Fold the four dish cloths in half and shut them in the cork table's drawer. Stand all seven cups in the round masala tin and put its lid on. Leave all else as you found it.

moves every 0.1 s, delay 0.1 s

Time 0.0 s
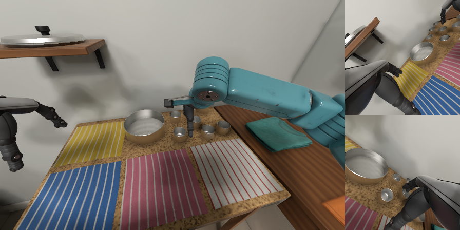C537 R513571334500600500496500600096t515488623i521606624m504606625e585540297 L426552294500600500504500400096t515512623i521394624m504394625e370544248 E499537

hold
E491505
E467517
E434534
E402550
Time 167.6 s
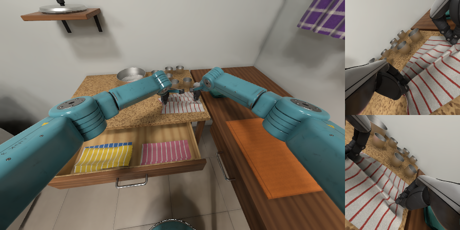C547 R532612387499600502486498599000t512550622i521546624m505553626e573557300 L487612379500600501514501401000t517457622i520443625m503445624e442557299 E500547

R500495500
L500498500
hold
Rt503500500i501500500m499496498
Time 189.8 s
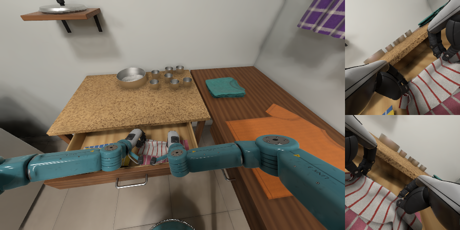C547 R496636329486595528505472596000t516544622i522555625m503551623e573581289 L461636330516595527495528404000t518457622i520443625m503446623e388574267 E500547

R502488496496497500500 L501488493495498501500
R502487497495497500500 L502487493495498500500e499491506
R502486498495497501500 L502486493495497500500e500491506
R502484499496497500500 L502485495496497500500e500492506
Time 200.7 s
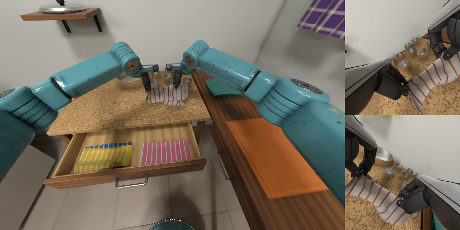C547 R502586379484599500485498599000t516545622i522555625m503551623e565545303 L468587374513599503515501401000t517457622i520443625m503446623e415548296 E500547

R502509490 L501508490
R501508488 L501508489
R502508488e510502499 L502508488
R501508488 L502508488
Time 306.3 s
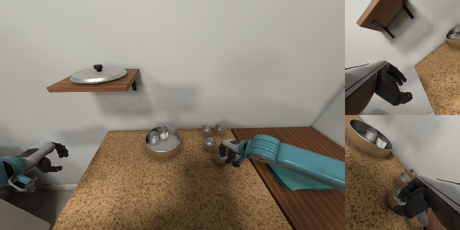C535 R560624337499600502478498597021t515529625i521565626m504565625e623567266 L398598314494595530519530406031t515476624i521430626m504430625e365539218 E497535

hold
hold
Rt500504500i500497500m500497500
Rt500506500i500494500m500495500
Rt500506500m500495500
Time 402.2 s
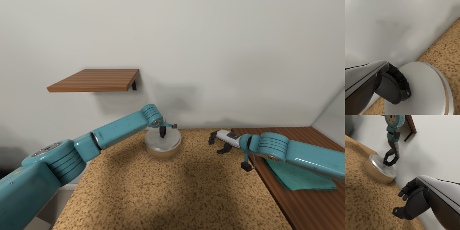C535 R548609342482595527446468578031t515524625i521570626m504570626e626559265 L486614367503600500497500400020t516470624i521434625m504436624e429568293 E497535

L500502500
L500502500
hold
hold
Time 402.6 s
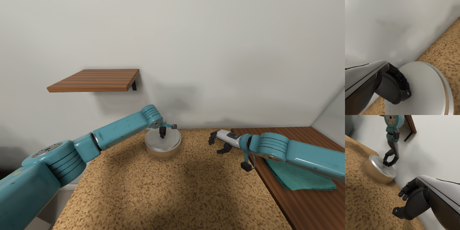C535 R548609342482595527446468577031t515524625i521570626m504570626e626559266 L486615367503600500497500400021t516471624i521433625m504436625e429568293 E497535

L500502500t501488497i499508498m501504499
Lt500499500i500501500m500501500
Lt500501500i500499500m500499500
Lt500502500i500498500m500498500
Lt500502500i500498500m500497500
R500500500 Lt500503500i500497500m500497500
Lt499510500i500491500m500490500
Lt499513500i500488500m500488500
Lt499514500i499488500m501487500
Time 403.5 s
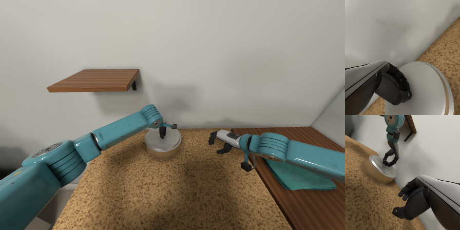C535 R548609342482595527446468577031t515524625i521570626m504570626e626559266 L486615367503600500497500400028t516474624i522430625m504432625e429568293 E497535

Lt499510501i499491500m501491501
Lt500507501
Lt500500501i500499500
Lt501490499i500506500m500501500
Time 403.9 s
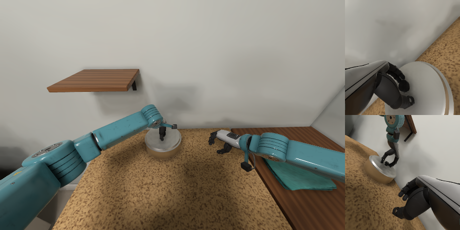C535 R548609342482595527446468577031t515524625i521570626m504570626e626559266 L486614367503600500497500400054t515487624i521417625m504420625e429568293 E497535

Lt501481497i500512499m500505499
Lt502473495i500516498m500508499
Li500512498m500508499
Lt500490498i500506499m500506500
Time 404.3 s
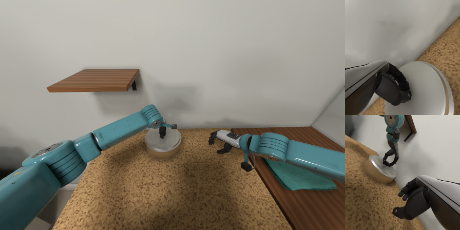C535 R548609342482595527446468578031t515524625i521570626m504570626e626559265 L486615367503600500497500400027t516469622i521430624m504425624e429568293 E497535

Ri500499500m500499500 Lt500497500i500503500m500503501
Rt500497500i500503500m500503500 L499495500t500499500i500501500m500499500
Rt500500499i500499500m500499500 L499488500
Rt500495500i500505500m500505500 L500481500t500499499m500498499
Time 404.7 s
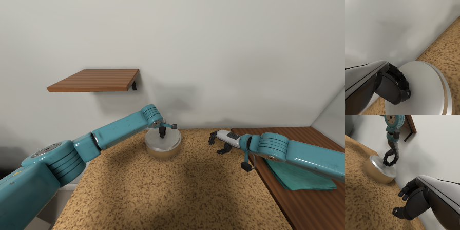C535 R548609342482595527446468578034t515523625i521571626m504571626e626559265 L485613367503600500497500400026t516469623i521429625m504428624e428567293 E497535

Rt501500500i500500499m501500500 L500480499t500498499i500503499m500500499
Rt500495500i500505500m501505500 L497481497t500499499i500502499m500499500
Rt501500500i500500499m500500499 L495484494i500501500
Rt500494500i500506500m500505500 L491487490501501500500t501505500i500494500m500493501
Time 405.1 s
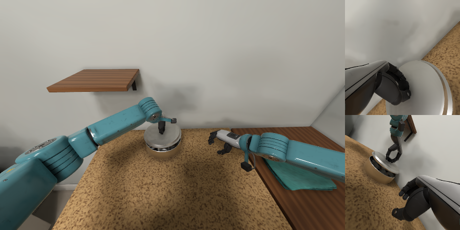C535 R548609342482595527446468578039t515520625i521574625m504574626e626559265 L485606366503600500497500400027t516470622i521429624m504427623e427565293 E497535

Rt500499500i500501500m500501500 L488489485502503500500t500507501i500495501m500496501
Rt500494500i500506500m500506500 L484492481503503500500t500513502i500492501m500494501e470500492
Rt500499500i499500500m500501500 L482495478504503499500t499507502i500498501m500499501e468501489
Rt500494500i500505500m500506500 L480496476504503500500t499510501i500494500m500494501
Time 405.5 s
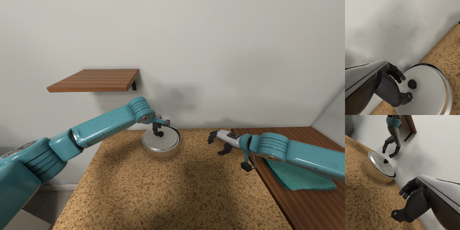C535 R548609342482595527446468578046t515516625i521578625m504578625e626559265 L479601359503600504493504400042t516479624i521422625m504421625e418564291 E497535

Rt500499500i500501500m500501500 L480497475503503500500t500503500i500499500m500498500
Rt500494500i500506500m500506500 L479497475503504500500t500508500i500494500m500494500
Rt500499500i500501500m500501500 L479497476503504500500t500502500i500499500m500499500
Rt500494500i500506500m500505500 L479496475503503500500t500507500i500494500m500494500
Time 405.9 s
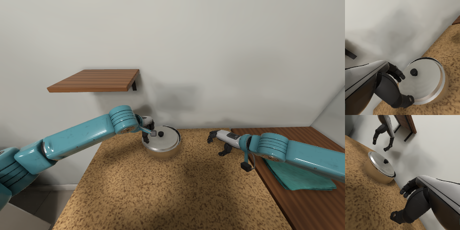C535 R548609342482595527446468578054t515512625i521582625m504582625e626559265 L471600349504599510488510401054t515486624i521418625m504416625e404566284 E497535

Rt500499500i500501500m500501500 L479497474503503500500t500502500i500499500m500499500
Rt500494500i500506500m500506500 L479497475503503500500t500507500i500494500m500493500
Rt500498500i500501500m500501500 L479497475503503500500t500503500i500499500m500498500
Rt500494500i500506500m500506500 L479496475503504500500t500507500i500494500m500493500
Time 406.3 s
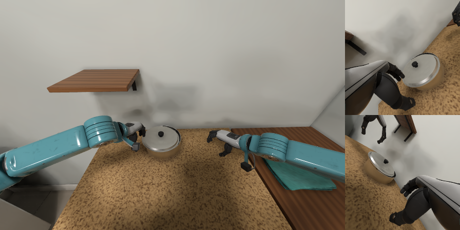C535 R548609342482595527446468577062t515508625i521586625m504586625e626559266 L462599338505599515484515403063t515491624i521414625m504412625e392567275 E497535

Rt500497500i500501500m500501500 L479497475503504500500t500503500i500498500m500499500
Rt500493500i500507500m500507500 L479497475503503500500t500507500i500493500m500494500e474490472
Rt500496500i500504500m500502500 L479497475503503500500t500504500i500496500m500498500
Rt500494500i500507500m500507500 L479496476504503500500t500507500i500493500m500493500
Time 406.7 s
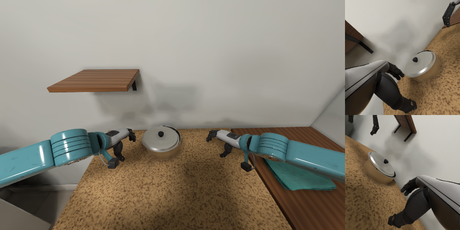C535 R548609342482595527446468577073t515503625i521591626m504590625e626559265 L453597327505598520479521405074t515497624i521409625m504407625e381564263 E497535

Rt500490500i500510500m500510500 L480497476504503500500t500510500i500490500m500489500
Rt501487498i500512499m500515500 L486498482502503500500t500513499m500488500
Ri500509498 L494499492i500493499
Ri500504499 Li500496499
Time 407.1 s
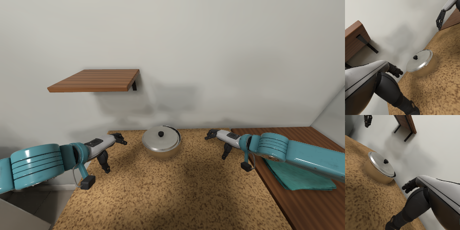C535 R548609342482595527446468577096t515490624i521605625m504605626e626559266 L446596319506597524475525407096t515510624i521397625m504394625e372559249 E497535

hold
hold
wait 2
L499500501
hold
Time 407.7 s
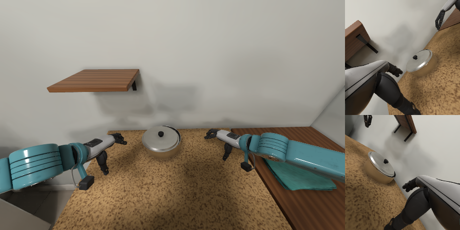C535 R548609342482595527446468578096t516488623i521606624m504607625e626559266 L446596319506597524475525406096t515512623i521395625m504394625e372559249 E497535

hold
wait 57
L510500511498498501500t500497501i500502501m500503500
L520501522496496502500t500494501i500503501
L525502528495495502500i500505501m500505500
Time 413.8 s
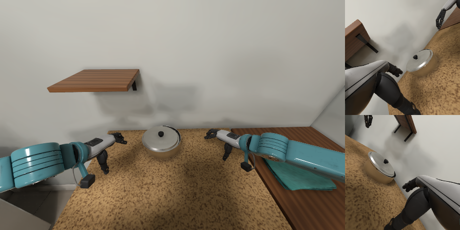C535 R548609342482595527446468577096t516488623i521606624m504607625e626559266 L447596321506597523476524406096t515512623i521396625m504394625e374560252 E497535

L524503528495495502500t500494500i500504500m500505500
L523502527496496503500t500496500i500504500m500505500
L523502527496496503500t500494500i500503499m500505500e531501534
L523502527495496502500i500504500m500505500
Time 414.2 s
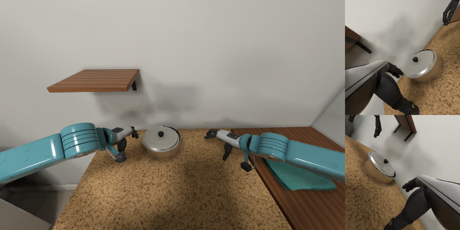C535 R548609342482595527446468578096t516488623i521606624m504607625e626559266 L457597332501599516481516403088t515504624i521402626m504400625e386565270 E497535

L523502527495495502500t500494500i500505500m500505500
L523502527496495503500i500505500m500505500
L524502527496496503500t500494500i500505500m500505500
L524502527496496502500t500495500i500505500m500505500
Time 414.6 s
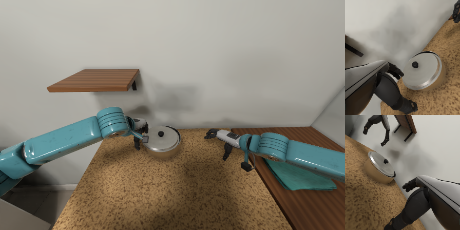C535 R548609342482595527446468578096t516488623i521606624m504607625e626559265 L466598344496600508488507401076t515498624i521407625m504406625e400564282 E497535

L523502527496495502500t500494500i500505500m500505500
L521503526496495502500t500495500i500505500m500505500
L520504524496496502500t500495500i500505500m500505500
L518506521i500505500m500505500
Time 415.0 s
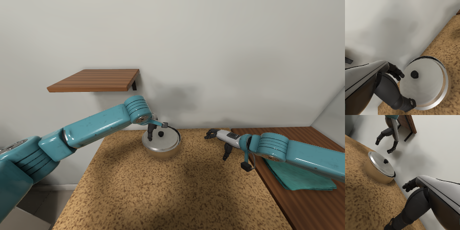C535 R548609342482595527446468578096t516488623i521606624m504607625e626559265 L476599355493600500494500400064t515492624i521413625m504412625e416562291 E497535

L516507519t500496500i500505500m500505500
L513508517500500500500t500498500i500501500m500501500
L511509514t500492500i500505500m500502500
L506511508t500499500i500501500m500501500
